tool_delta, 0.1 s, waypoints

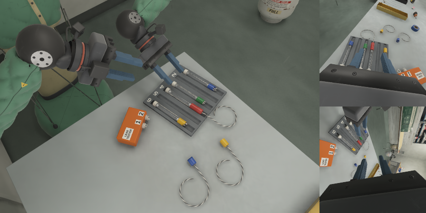R -83 467 381, 79 59 18, 52 -79 33, 36. L 23 629 488, 65 55 -53, -64 0 -77, 50. Camera 746, -3 86 51, 100 4 0

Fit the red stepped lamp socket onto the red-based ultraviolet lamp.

R500500501500500500500 L500499492500500499500
